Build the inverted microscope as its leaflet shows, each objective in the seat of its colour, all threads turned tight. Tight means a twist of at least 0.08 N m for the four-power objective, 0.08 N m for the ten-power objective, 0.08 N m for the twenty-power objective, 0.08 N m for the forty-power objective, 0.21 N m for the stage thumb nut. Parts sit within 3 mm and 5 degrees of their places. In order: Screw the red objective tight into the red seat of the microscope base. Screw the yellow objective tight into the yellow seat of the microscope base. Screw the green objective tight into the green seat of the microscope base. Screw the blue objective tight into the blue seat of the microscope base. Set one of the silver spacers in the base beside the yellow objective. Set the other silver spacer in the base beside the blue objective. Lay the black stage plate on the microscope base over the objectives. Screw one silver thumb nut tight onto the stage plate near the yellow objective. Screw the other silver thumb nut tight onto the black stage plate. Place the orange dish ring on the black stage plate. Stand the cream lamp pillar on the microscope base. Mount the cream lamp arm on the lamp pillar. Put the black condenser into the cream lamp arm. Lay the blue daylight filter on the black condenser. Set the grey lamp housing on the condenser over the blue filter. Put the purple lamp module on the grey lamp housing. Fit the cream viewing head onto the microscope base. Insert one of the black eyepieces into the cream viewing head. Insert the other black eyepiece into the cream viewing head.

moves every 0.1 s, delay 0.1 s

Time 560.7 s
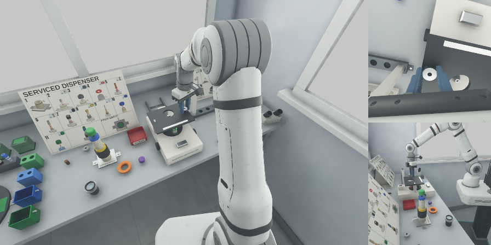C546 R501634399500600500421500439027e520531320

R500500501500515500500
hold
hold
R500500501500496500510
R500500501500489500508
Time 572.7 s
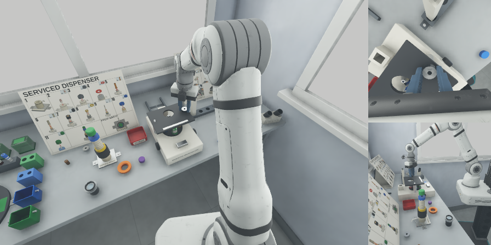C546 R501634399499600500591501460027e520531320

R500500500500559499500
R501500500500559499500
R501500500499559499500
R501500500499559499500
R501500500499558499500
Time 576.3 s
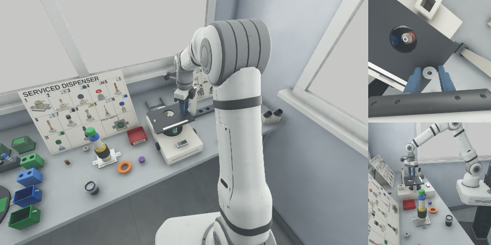C546 R501634400500600500532500595034e520531320

R500500500500444501500
R500500500500464501500
hold
hold
R500500500500500500500
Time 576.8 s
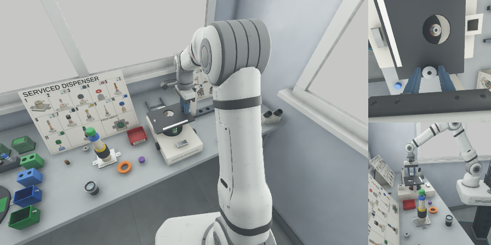C546 R501634400500600500459500591034e520531320

hold
hold
R500499500501504500484
R500499500501511500500
R500500499500529500500
R500500500500547500500
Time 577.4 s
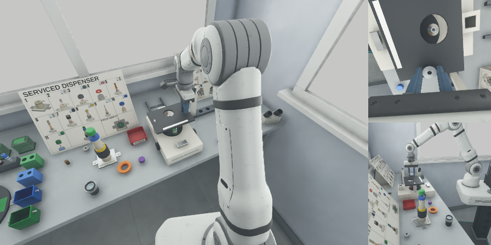C546 R501634400500600501469499595027e520531320

R500500500500556499500
R500500500499558499500
R500500500499558500500
R500500500500558500500
R500500500500558500500
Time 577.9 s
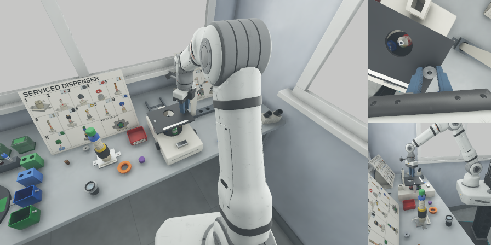C546 R501634400500600500563500578027e520531320

R500500500500559500500
R500500500500559500500
R500500501500558500500
R500500501500558499500
R500500501500559499500
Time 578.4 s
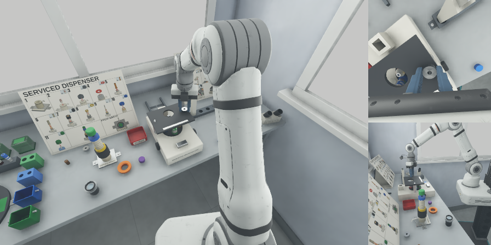C546 R501634400500600500599500486027e520531320

R500500501500559499500
R500500500500559500500
R500500499500558500500
R500500500500559500500
R500500500500559499500
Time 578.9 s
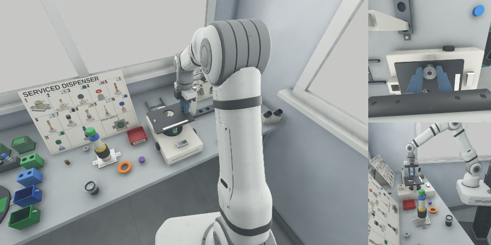C546 R501634400500600500539500408027e520531320

R500500500500556499500
R499500500500537500500
hold
R500500500500503500500
hold
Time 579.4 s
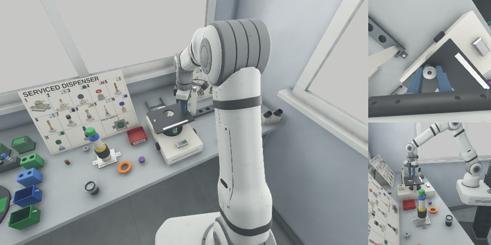C546 R501634400500600500477500403025e520531320

hold
R501500500500501500516
R501499500
R501498500
R499495500
R496484499500498500500
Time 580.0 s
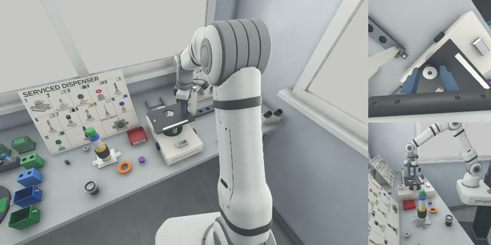C546 R501634400500600500476500403041e520531320

R490474497500495500500
R471475492500484500500
R450485487500472499500
R437496485500465499500
R435503483499464499500
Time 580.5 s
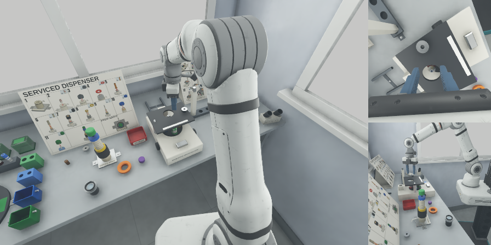C546 R486624396501600500504500400041e516529316

R437506483499464499500
R436508484499464500500
R436510484499464500500
R437512483499464500500
R437514483499464500500
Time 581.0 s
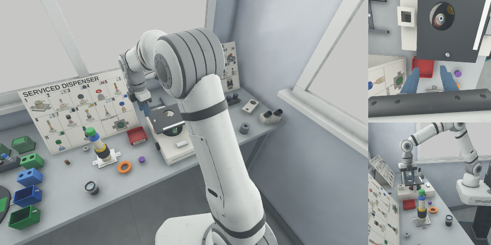C546 R453628388503600500564498423041e501533316

R437515483499464501500
R437516483499465500500
R438516483499465500500
R437517483499465500500
R438518484499465500500
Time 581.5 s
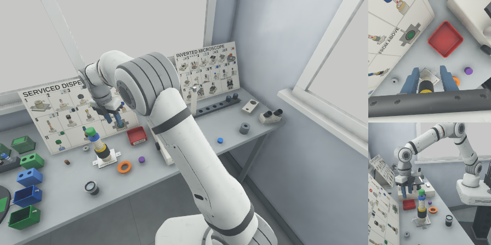C546 R420636379504600500597496477041e483544318

R440522483499464501500
R442526481499463502500
R447534480499462502500
R454540481499464503500
R469542487499473503500
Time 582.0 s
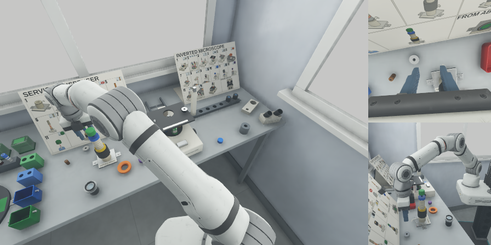C546 R390650370502600501591497541041e463563318

R484536493499484502500
R495521497500493501500
R498508499
hold
hold
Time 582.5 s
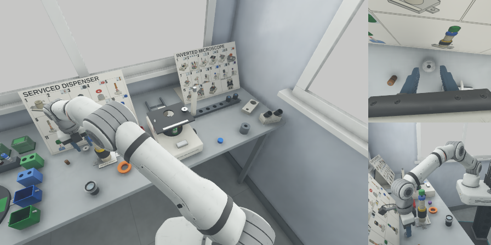C546 R384663367500600500580500560041e457573318

hold
hold
hold
R500499500
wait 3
R498503502
R497507503
R497513503
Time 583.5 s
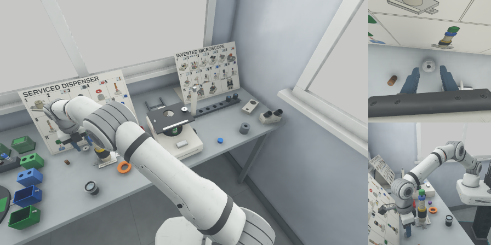C546 R383663367500600500581500559041e457574318

R499514501
R500509500
hold
R500500500
hold
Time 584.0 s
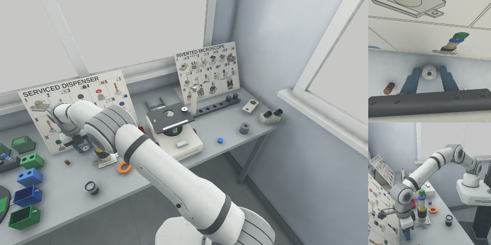C546 R383668368500600500581500559041e455577319

R500500500500500500460
hold
hold
hold
hold
hold
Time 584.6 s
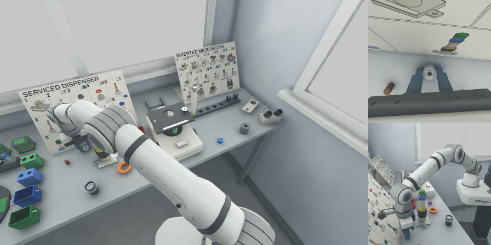C546 R383668368500600500581500559027e455577319

R500497500
R501483500499499499500
R504467501499496498500
R514451505497486494500
R525444508495474491500
R536448511494463492500
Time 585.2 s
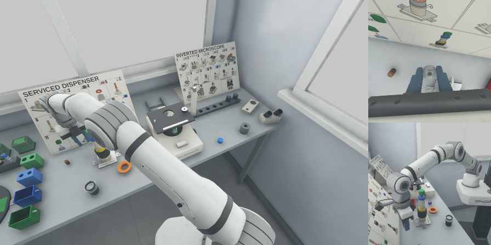C546 R386653369506600498572497570027e457574319

R545456512493456496500
R550465511493453501500
R552472511494453504500
R552476510495452505500
R551477509496452504500
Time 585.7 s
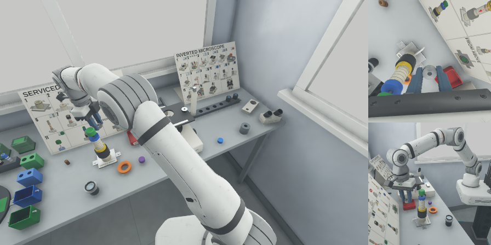C546 R410634375510599495501505600027e471555319

R551478508497452504500
R551479507497451504500
R552480507497451504500
R552482508498452504500
R551483508499452504500
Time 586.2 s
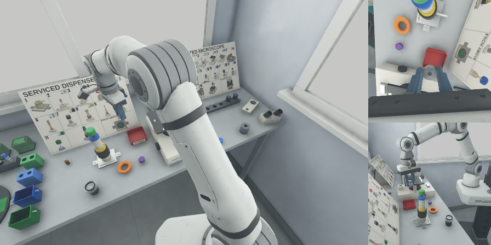C546 R437623379506600497425506565027e490537314

R551483507499451504500
R551485507500451504500
R550490507500453503500
R539503505500463502500
R525515503500476501500
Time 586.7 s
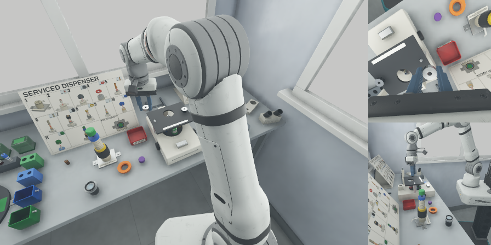C546 R463617382500600500401500487027e507527308

R511515502501488500500
hold
R500500500500499500500
hold
R500500500
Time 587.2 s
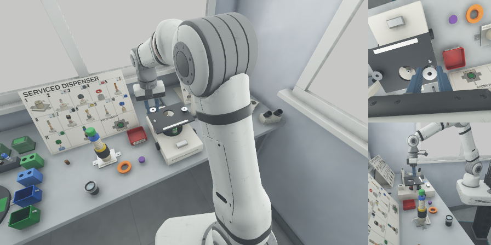C546 R467621383500600500404500472027e510526308

R500502499
R500513499
R499526500
R499528501
R499521500
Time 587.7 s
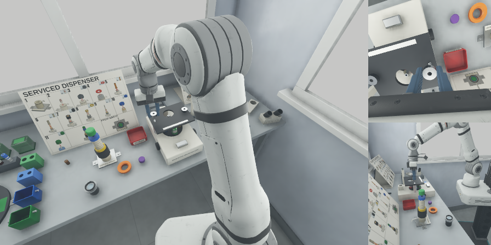C546 R467628383500600500404500472027e509528310

R500513499
R500509500
hold
R500503501500503500500
R500501501500523500500
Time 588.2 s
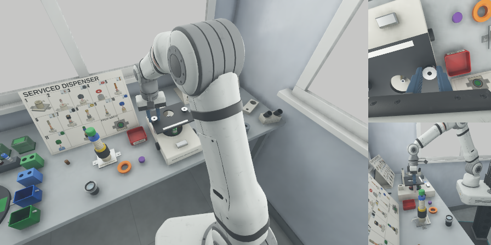C546 R467634383500600500404500472026e507529313

R500501501501545500500
R499501501501557500500
R500501501500559500500
R500501501500559500500
R500501501500559499500
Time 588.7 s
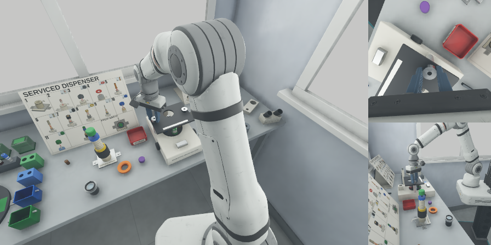C546 R467634383499600500414499551026e507529313

R500501501500560499500
R500501501500560499500
R500501501500560499500
R500501501500559499500
R500501501500559499500
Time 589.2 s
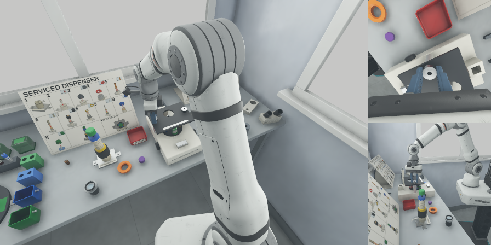C546 R467634383500600501502499600026e507529313

R500501501500560500500
R500501501500560500500
R500501501500560500500
R500501501500560499500
R500501501500560499500
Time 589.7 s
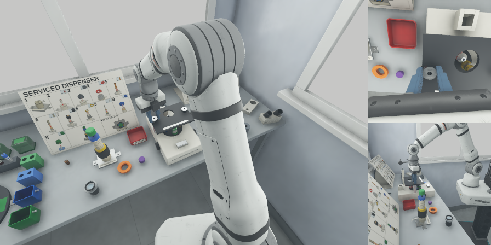C546 R467634383500600500587500549026e507529313

R500501501500559500500
R500501501501559500500
R500501501501560499500
R500501500500560499500
R500501500500560500500
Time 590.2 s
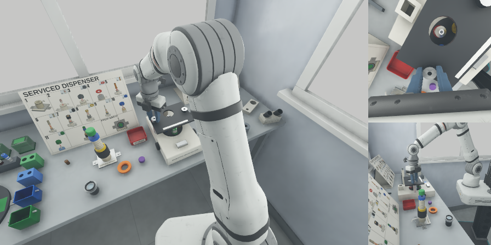C546 R467634383500600500586500449026e507529313

R500501500500559500500
R500501500500559499500
R500501500500560499500
R500501500500560499500
R500501500500559500500
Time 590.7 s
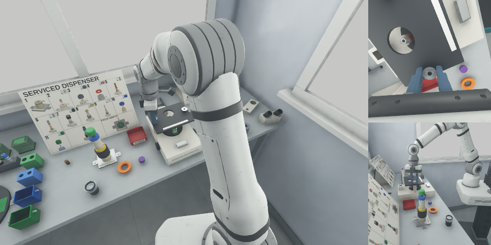C546 R467634383500600500498500400026e507529313

R500501500500559500500
R500501500500556499500
R500501500500536499500
R500501501500515500500
hold
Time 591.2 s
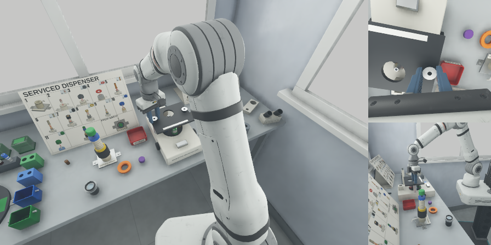C546 R467634383500600500425500434026e507529313

hold
R500501501500496500510
R500501501500489500508
R500501501500471500500
R500500500500453500500
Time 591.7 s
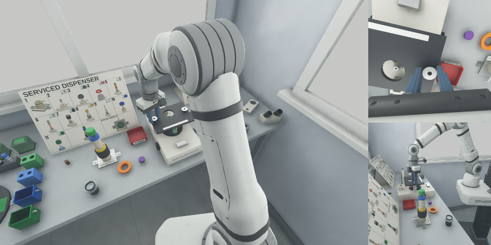C546 R467634383500600500431500427033e507529313

R500499499500443500500
R500499499500441501500
R500500500500441501500
R500499501500441500500
R500499500500441500500
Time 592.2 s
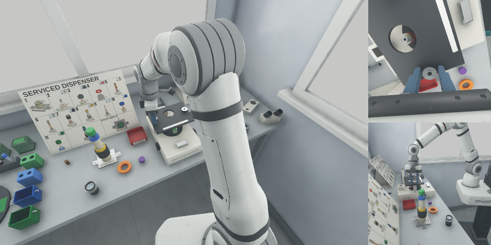C546 R467634383500600500524500403034e507529312

R500500500500442500500
R500500500500442500500
R500499500500441500500
R500499500499441501500
R500500500499441501500
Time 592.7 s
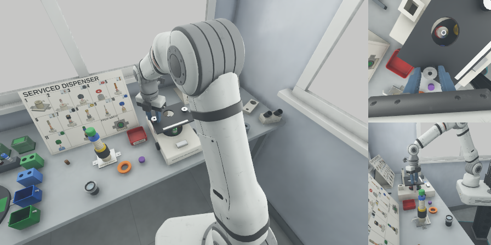C546 R467634383500600501596500473034e507529312

R500500500500442500500
R500500499500442500500
R500499499500441500500
R501500500500441500500
R500500500500441500500
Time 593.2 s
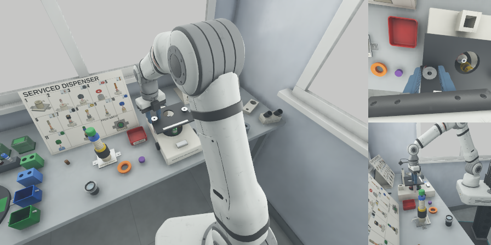C546 R467634383500600500572500569034e507529312

R500500500500442500500
R500500500500442501500
R500500500500441501500
R500499500500441500500
R500499500500441500500
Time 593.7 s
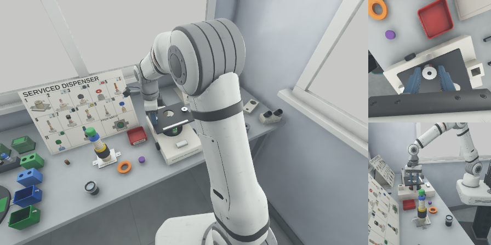C546 R467634383500600500477500597034e507529312

R500500500500441500500
R500500500500442500500
R500500500500442500500
R500500499500445500500
R500500500500464500500
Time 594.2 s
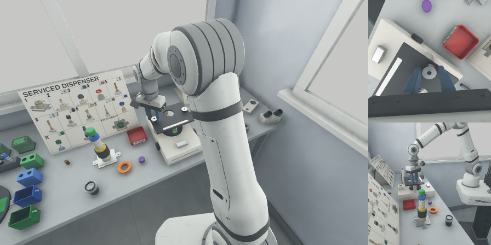C546 R467634383500600500404500529034e507529312

hold
hold
hold
R501500499500504500484
R501500499500511500500
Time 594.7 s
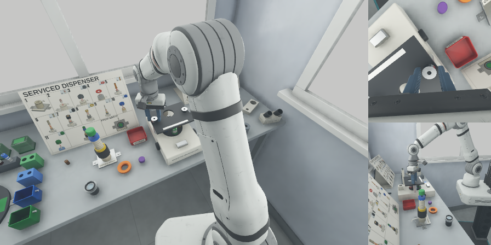C546 R467634383500600500400500508034e507529312

R500500500500529500500
R500499500500547500500
R500499500500556500500
R500499500500558500500
R500499500500559500500
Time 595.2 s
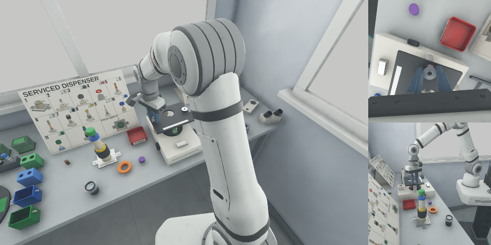C546 R467634383500600500428500569025e507529312

R500499500500559499504
R500499500500559499500
R500499500500559499500
R500499500500559499500
R500499500500558499500
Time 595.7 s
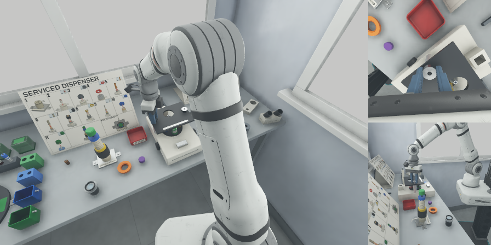C546 R467634383500600500524500597025e507529312

R500499500500558500500
R500500500500559500500
R500500500500559499500
R500500500500559499500
R500500500500559499500
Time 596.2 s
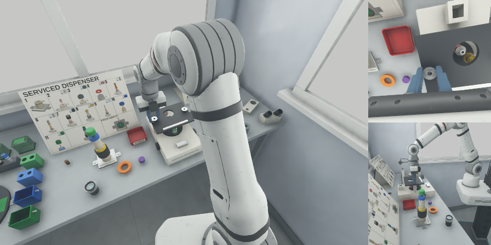C546 R467634383500600500596500528025e507529313

R500500500500559499500
R500500500500558499500
R500500500500558499500
R500500500500559499500
R500500500500559499500
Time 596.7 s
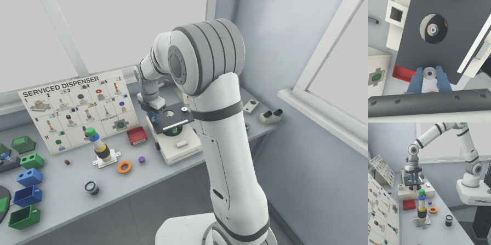C546 R467634383499600500573501431025e507529313

R500500500500559499500
R500500500500559499500
R500500500500559499500
R500500500500558499500
R500500500500558499500
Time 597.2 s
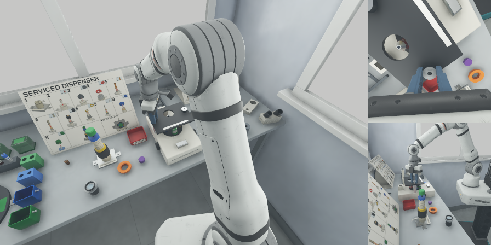C546 R467634383500600500477500403025e507529312

R500500500500555499500
R500500500500536500500
hold
R500500500500503500500
hold
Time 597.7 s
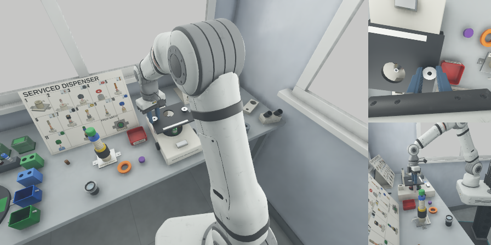C546 R467634383500600500424500435025e507529312

hold
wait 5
R499500500500496500510
R499500500500489500509
R500500500500471500500
R500500500500453500500
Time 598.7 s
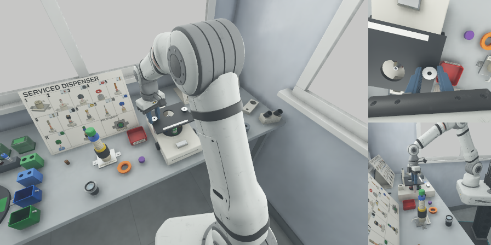C546 R467634383500600500431500427034e507529312

R500500500500443500500
R500500500500441500500
R500500500500441500500
R500499500499441500500
R500499500499442500500
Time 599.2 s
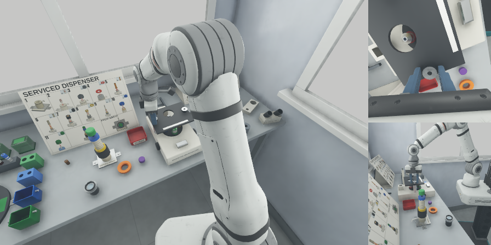C546 R467634383500600501525500403034e507529312

R500500500500442501500
R501500499500441501500
R501499499500441500500
R500500500500441500500
R499500500500441500500
